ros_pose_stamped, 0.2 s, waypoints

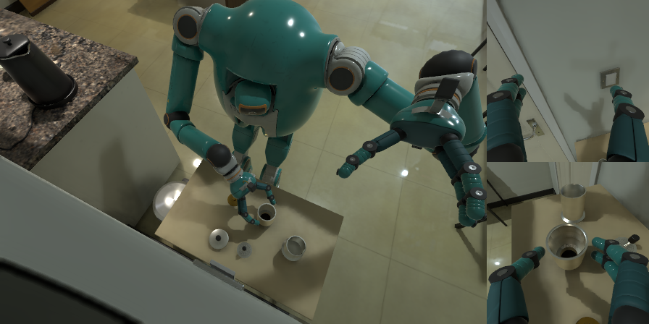R 389 172 62, 23 76 -61, 95 -30 -1, 71, tips 0 -44 146, 12 44 147, -12 44 147. L 420 361 527, 99 -11 -7, -13 -95 -29, 126, tips 0 75 145, 12 -74 147, -12 -74 147. Base. Camera 623 227 835, -42 -22 -88, -44 90 -2
right_pose: {position: {x: 0.3893, y: 0.1718, z: 0.0618}, orientation: {x: -0.723, y: -0.529, z: -0.355, w: 0.266}}
right_gripper: {position: 0.0711}
right_thumb: {thumb_x: 0.0000, thumb_y: -0.0441, thumb_z: 0.1455}
right_index: {index_x: 0.0115, index_y: 0.0441, index_z: 0.1469}
right_middle: {middle_x: -0.0115, middle_y: 0.0441, middle_z: 0.1469}
left_pose: {position: {x: 0.4204, y: 0.3608, z: 0.5267}, orientation: {x: -0.716, y: 0.148, z: -0.679, w: 0.063}}
left_gripper: {position: 0.1261}
left_thumb: {thumb_x: 0.0000, thumb_y: 0.0751, thumb_z: 0.1454}
left_index: {index_x: 0.0115, index_y: -0.0741, index_z: 0.1465}
left_middle: {middle_x: -0.0115, middle_y: -0.0741, middle_z: 0.1465}
base: {forward: 0.0000, left: 0.0000, turn_left: 0.000}

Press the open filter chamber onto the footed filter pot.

right_pose: {position: {x: 0.3925, y: 0.1810, z: 0.0545}, orientation: {x: -0.723, y: -0.528, z: -0.356, w: 0.266}}
right_gripper: {position: 0.0646}
right_thumb: {thumb_x: 0.0000, thumb_y: -0.0420, thumb_z: 0.1455}
right_index: {index_x: 0.0115, index_y: 0.0412, index_z: 0.1469}
right_middle: {middle_x: -0.0115, middle_y: 0.0412, middle_z: 0.1469}
left_pose: {position: {x: 0.4203, y: 0.3606, z: 0.5271}, orientation: {x: -0.716, y: 0.148, z: -0.679, w: 0.063}}
